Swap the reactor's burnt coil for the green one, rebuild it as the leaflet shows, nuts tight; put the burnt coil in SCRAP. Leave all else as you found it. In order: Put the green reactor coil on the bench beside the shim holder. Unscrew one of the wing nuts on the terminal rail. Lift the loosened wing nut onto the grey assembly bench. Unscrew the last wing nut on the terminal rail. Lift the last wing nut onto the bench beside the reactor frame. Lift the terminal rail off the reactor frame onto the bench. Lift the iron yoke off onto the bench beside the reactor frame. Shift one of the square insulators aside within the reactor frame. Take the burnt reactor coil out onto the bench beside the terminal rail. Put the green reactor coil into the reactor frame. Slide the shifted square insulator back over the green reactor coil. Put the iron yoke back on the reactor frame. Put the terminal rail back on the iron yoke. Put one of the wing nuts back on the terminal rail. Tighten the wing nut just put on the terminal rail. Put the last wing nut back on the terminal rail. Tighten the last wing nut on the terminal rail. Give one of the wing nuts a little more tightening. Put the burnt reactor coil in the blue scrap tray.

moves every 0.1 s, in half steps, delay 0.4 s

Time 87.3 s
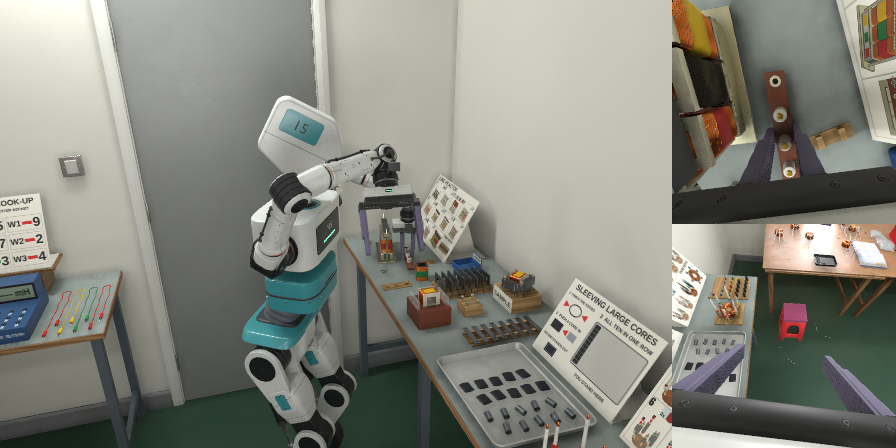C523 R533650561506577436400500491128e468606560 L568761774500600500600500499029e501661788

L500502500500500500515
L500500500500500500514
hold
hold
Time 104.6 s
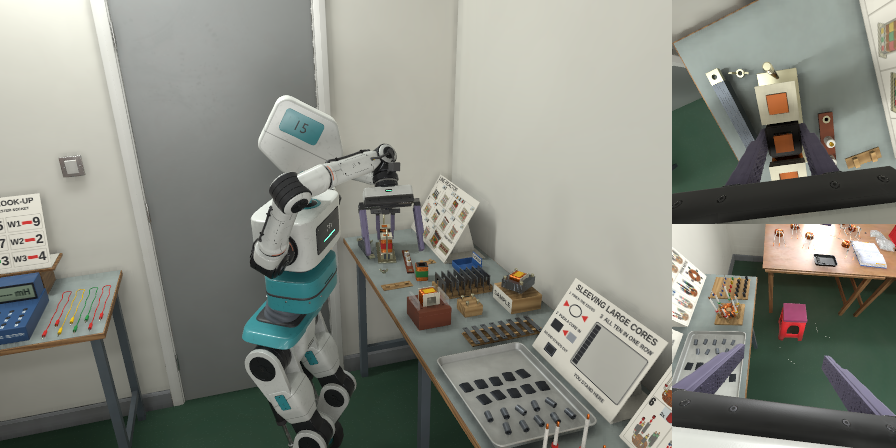C523 R533650561506577436400500491128e468606560 L546746797500600500600500499049e475656788

L502420499
L500422500
L499422498500502500500
L500422496500506500500
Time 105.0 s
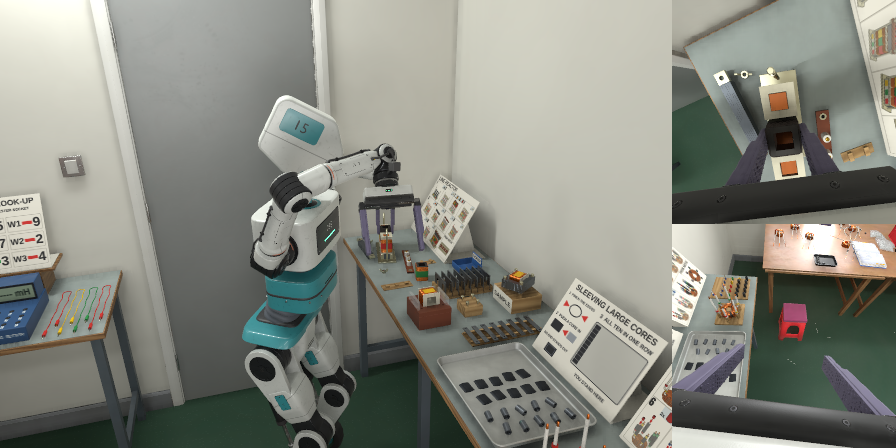C523 R533650561506577436400500491128e468606560 L546738797500600500600500499049e473655787

L504424483500516500500
L507428469500530500500
L511444451500550500500e512506504
L514466437500566500500
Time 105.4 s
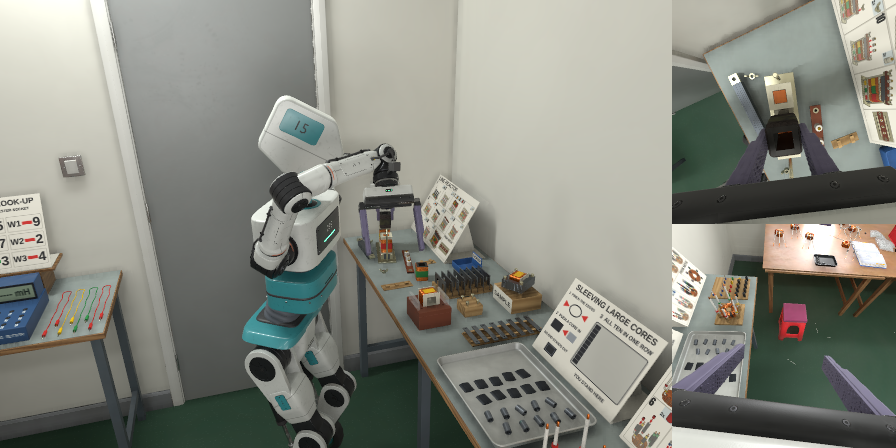C523 R533650561506577436400500491128e468606560 L546721797500600500600500498049e472652787

L516490431500572500500
L515506429498574501500
L514518428498574501500
L514528428499574498500
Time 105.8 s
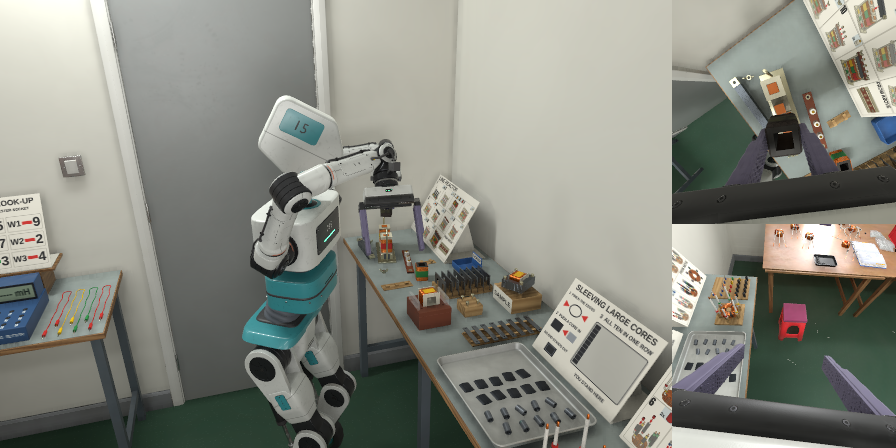C523 R533650561506577436400500491128e468606560 L547707790500600500597500475049e473651787

L513542430499574498500
L514554432498570501500
L512572439498562501500e536520503
L511584451500552500500
